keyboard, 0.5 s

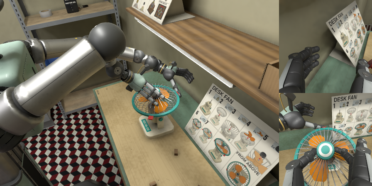R 14 577 760, 69 70 19, 28 -1 -96, 44, tips 0 -32 144, 23 89 140, 0 30 146, -23 85 142. L 207 629 874, 82 41 -39, -53 31 -79, 102, tips 0 95 133, 23 -25 146, 0 -24 147, -23 -25 147. Base. Camera 850, -6 61 79, 100 10 0

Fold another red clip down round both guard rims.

R> x14 L> a7 f1 s3 z6
